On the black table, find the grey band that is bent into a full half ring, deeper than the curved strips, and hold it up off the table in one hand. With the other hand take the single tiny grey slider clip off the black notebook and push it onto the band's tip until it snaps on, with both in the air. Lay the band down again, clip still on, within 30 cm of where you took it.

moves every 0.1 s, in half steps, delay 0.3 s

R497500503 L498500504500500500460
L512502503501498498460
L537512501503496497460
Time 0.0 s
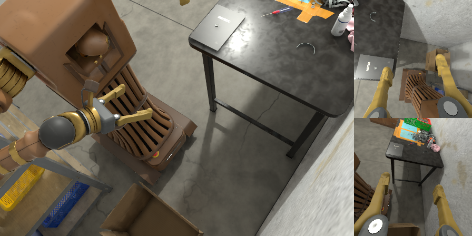C564 R444655333561553559571496429100e336629278 L483653417534583455473463411100e465638512

L567522501506492496460
L591532500509490495467e524476475
L607538500509486493500
L615542501510486491500
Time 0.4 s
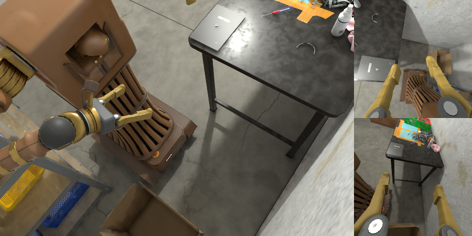C564 R444655333561553559571496429100e336630278 L487654417535583457474464410051e465639512

L617544500509486489500
R497498503 L617546502511486489500
L614550503511484489500
L613554505511484489500
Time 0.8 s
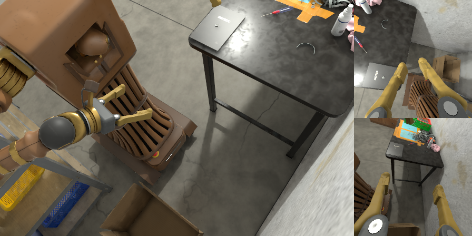C564 R444655332561553558571496429100e336629278 L505661416541584464479470407028e467637509

L611558504512484488500
L609562505512482488500
L603566507512482488500
L599572508512482488500
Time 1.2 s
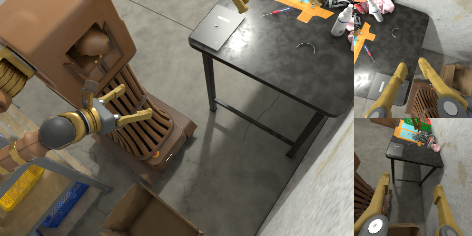C564 R444655333561553558571496429100e336629278 L525670416548584474486477404028e471633505

L594578510512482488500
L589584512512482488500
L584590512514482487500
L579594514514482487500
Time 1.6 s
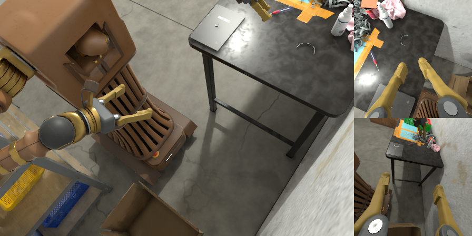C564 R444655333561553558571496429100e336629278 L543682416555582485495485401028e477629496

L572598515514482487500
L565598515512482488500e547542390
L557596514511484489500
L549590512508488492500
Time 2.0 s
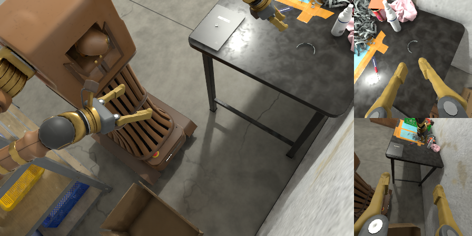C564 R444655333561553558571496429100e336629278 L558697418561579498505494400028e483628484

L538578512505492493500
L528562510
L517542507
hold
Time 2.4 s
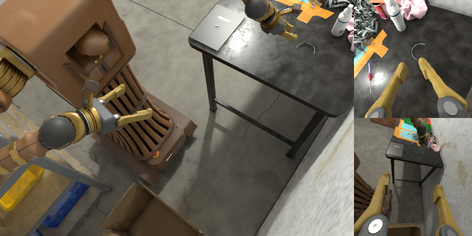C564 R444655332561553558571496429100e336629278 L568714420565576509514500401028e489633471

L498506504500500500500
hold
hold
L497498503
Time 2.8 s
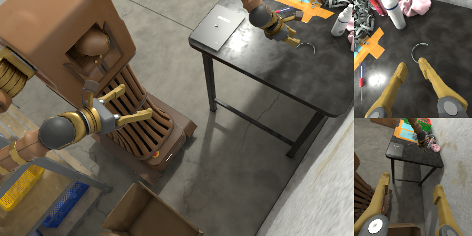C564 R444655333561553559571496429100e336629278 L572721421566575510515500401028e491638465

hold
L498500504500500500492
L512510507
L528520512
L541530515
L543532516
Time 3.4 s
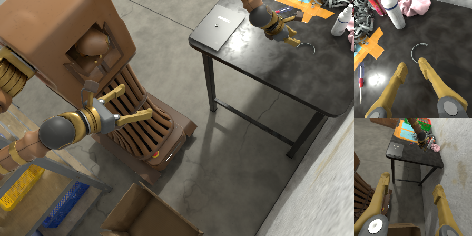C564 R444655333561553559571496429100e336629278 L572721420565575510515500401028e491638465

L533530514
L519524511e504558450
L506520507
L498518506
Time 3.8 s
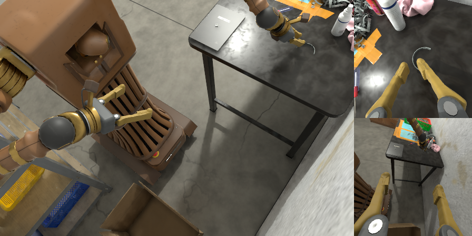C564 R444655333561553558571496429100e336629278 L579726422565575510515500401020e492642460

L494514504
L492512503
hold
hold
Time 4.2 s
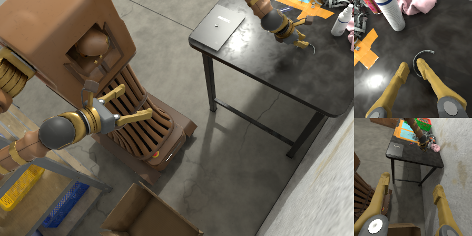C564 R444655333561553559571496429100e336630278 L582730423565575510515500401020e492647458

hold
L491502505502500501490
L491500505502500501490
L491500505500500500490
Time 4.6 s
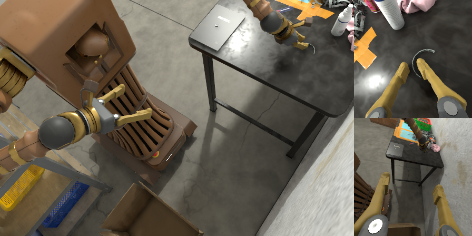C564 R444655333561553559571496429100e336630278 L582732423566575510515500401020e492648457

L492500508500500500489
hold
hold
hold
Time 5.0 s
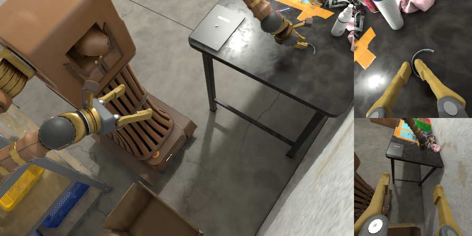C564 R444655332561553559571497429100e336630278 L582732423565575510515500401007e492648456

hold
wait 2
R502504510508504501460 L492480503
R507510520519506502460 L492462503
R511518531531510504460 L482440501499498502500
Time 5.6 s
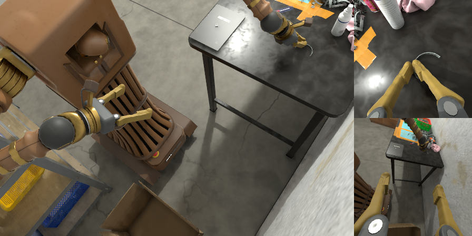C564 R444655333561553559571496429100e336630278 L582732423565575510515500401001e492648457

R515522537537512505460 L465430496497500507500
R516524539541514507460 L436430488494500515500
R515524541543514506471 L410436481490500524500e494464530
R515524541545514506500 L389440474489500530500
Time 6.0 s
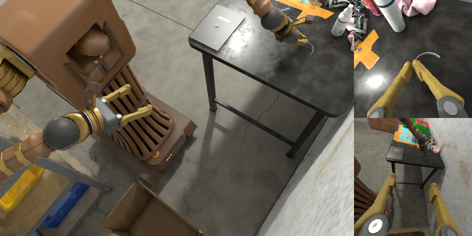C564 R445657335562548561569504427067e337631277 L582728423565575510515500401001e492645459

R513524540543514506500 L378442470488500534500
R511524540543514506500 L374442468488502534500
R511524541543514506500 L372444469485502535500
R508524543543514506500 L370444468485500535500e491480516
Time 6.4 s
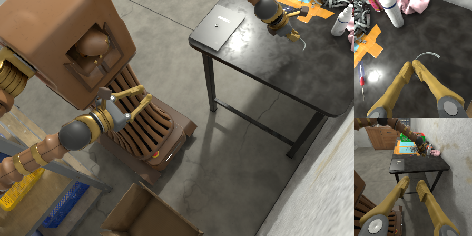C564 R449661341566535567562525426019e340637276 L570717419557582505515496401001e490636468

R506524542543514507500 L368446467484500537500e493486510
R503522543543514507500 L368446467486500538500e496490505
R501520544543514506500 L368446467486502538500
R498520545543514506500 L368448467486502538500
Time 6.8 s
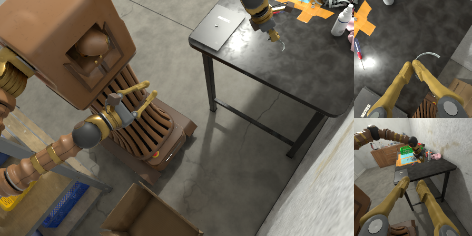C564 R451666348570519568555546430019e344647276 L549707413540591497515490402001e486630478

R497520542543514506500 L367450465486502538500
R494520543545514506500 L367450465484502537500
R493520543545514506500e507614540 L366452467484500537500
R490520544543514506500e504612547 L364452466484500537500e506494487
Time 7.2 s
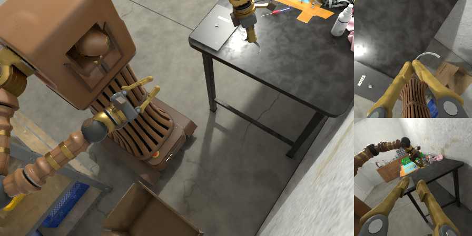C564 R452670355575505566548564440019e346660278 L527698407521597489517485403001e483628484

R489518545543514506500 L364452466486502538500e507496483
R487520545543514506500 L365454464484502537500
R486518544545514506500 L365454464484502537500
R483518545543516506500 L363454463484500537500
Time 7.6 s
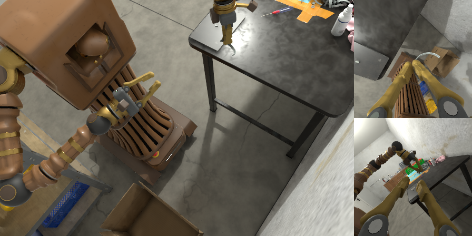C564 R451674361580492559541580456019e347677283 L505690401501598480520480404001e481626487

R483518545543516506500 L363454463484502537500
R485516539539514506500 L363456463483502539500
R487514531533510505500 L365458464484502537500
R491508522521506502500 L373466465486500533500
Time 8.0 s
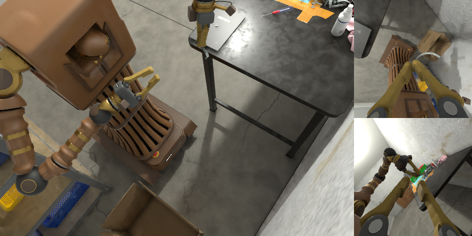C564 R449677368585481548535590475019e345695293 L483683395482594472524477406001e481625488

L386474466488500528500e519498456
L408486471491500520500
L431496479
L455500487
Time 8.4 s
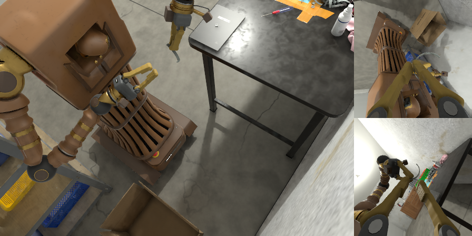C564 R447680374589475538531595491019e341708305 L461676389463586464528474408001e481624486

hold
hold
hold
hold
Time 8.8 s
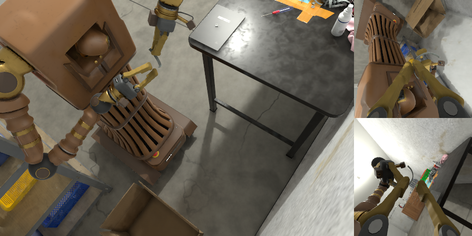C564 R447680374589474537531595493019e341709307 L448675385456581462530473409001e483623482

hold
hold
R496498505 L497498503
hold
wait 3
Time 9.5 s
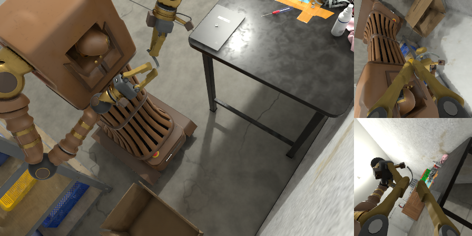C564 R447680374589474537531595493019e341709307 L448675384456581461531473409001e483623482

E492498
E468492
E436483
E405475
R497498503 E387470
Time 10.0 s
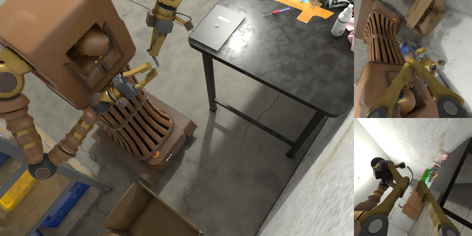C564 R447680374589474537531595493019e341709307 L448675384456581461531473409001e483623482

L496498501 E387470
E405475
E438484
hold
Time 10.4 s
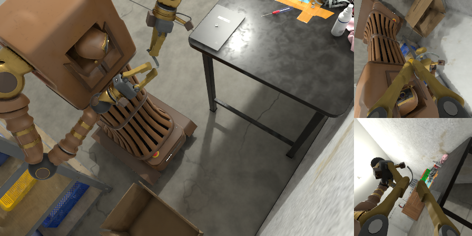C564 R447680374589474537531595493019e341709307 L448675384456581461531473409001e483623482

hold
hold
hold
hold
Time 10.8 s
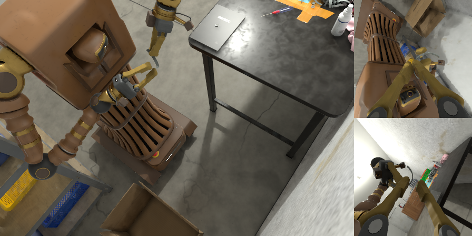C564 R447680375589474537531595493019e341709307 L447675384456581461531473409001e483622482

hold
R506494505491504498496
R514488506485506498500
R519486509485506498500
R519488509489504497500e545486489
R517490509493502498500e535492498
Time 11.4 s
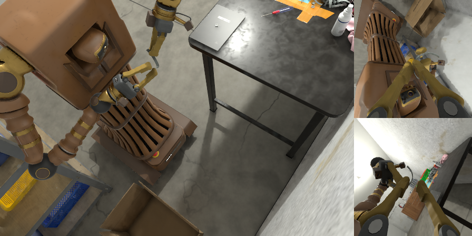C564 R447680375589474537531595491015e341709306 L447675384456581461531473409001e483622482

R516492510e530496501
R511494507e521494500
Re514496498
hold
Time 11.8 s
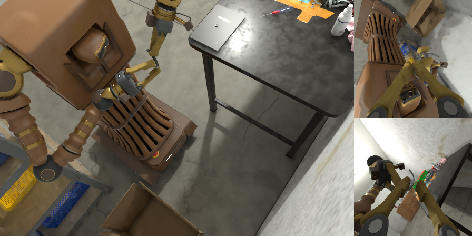C564 R451678376590476536532593483015e349707304 L447675384456581461531473409001e483622482

R499500502500500500486
hold
hold
R497498503
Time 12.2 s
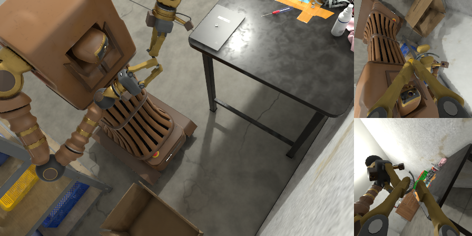C564 R452677376590476536532593483015e350706304 L447675384456581461531473409001e483623482

hold
hold
L499498502500500500510
L499500502500500500508
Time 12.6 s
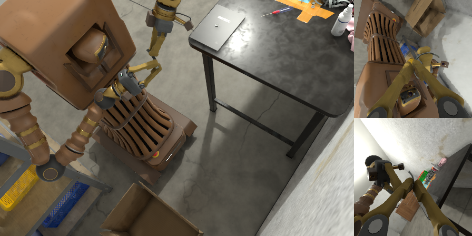C564 R452678376590476536532593483002e350706304 L447675384456581461531473409001e483623482

hold
hold
L501496504
L513494509
L527494519
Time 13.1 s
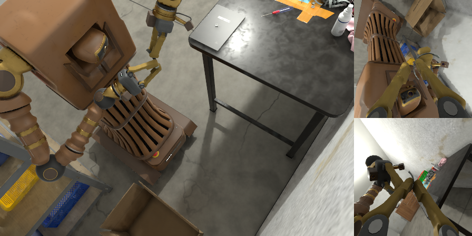C564 R452677376590476536532593483002e350706304 L448675384456581461531473409014e483623482

L540500534501502498500
R497498505 L550514554505506494500
L556534573509510489500
R497498503495498497500 L561550590512514486512
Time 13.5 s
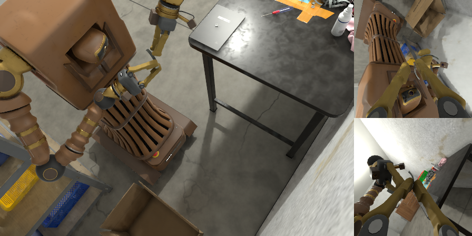C564 R452678376590476536532593483002e350706304 L451675386456581461530473409014e482624483

R497498503488494493500 L562560600514516483500
R494498502478490488500 L562564607514516483500
R494496500470486484500 L562566609514516483500
R492496500465482481500 L564568608516516483500
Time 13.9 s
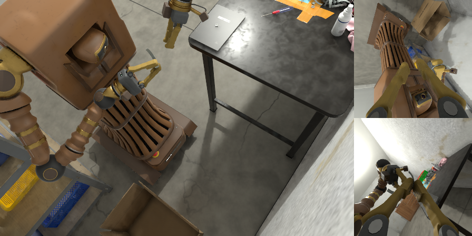C564 R452677376589476538533592481002e350706304 L462682400459586469522476405026e478631495

R492496500462480478500 L564568608516518483500
R492496500462480478500 L564568608516518483500
R492496500462480478500 L564566608516518483500
R492496500462480478500 L563566611516516483500
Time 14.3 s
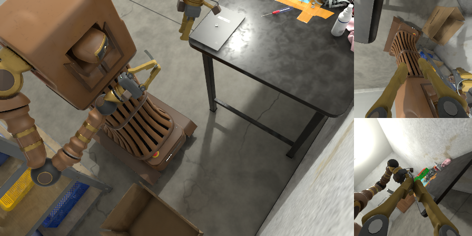C564 R451677376584475549543585470002e350702300 L472692415464591477513481403026e473638503

R492496500462480478500 L562566609516516483500
R494496500462482478500e505514515 L562566609516516483500
R494496500462482478500 L564566608518518482500
R493496498462482478500 L560566601516516485500
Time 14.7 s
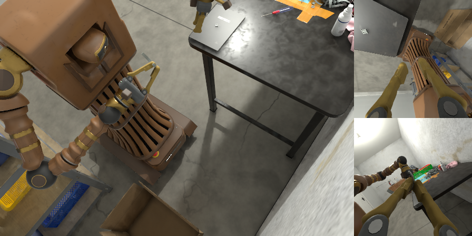C564 R450677375574477564557571458002e348700297 L483703433471595488501488401026e467645510

R491496498463480480500 L552568589514514485500
R491496498463480480500 L537564566509510489500
R493498498463480480500 L521558542506508492500
R493498498462480478500 L510542520
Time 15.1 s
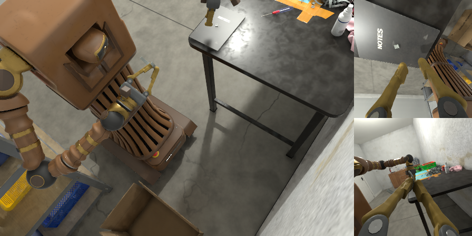C564 R449677374564484575570552451002e348700298 L494715450479598498492496400026e461650515

R493500498462480478500 L502524508
R493498496462482478500 L499508504
R493498496462482478500
R493500496462482478500
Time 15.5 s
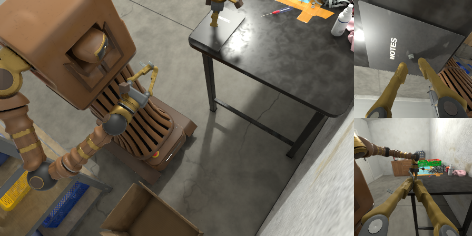C564 R449677374553495585581532451002e351697296 L498724456483598502487500401026e460651516

R493500496462480478500
R493500496461480481500
R493500496461482481500
R493500496463482482500
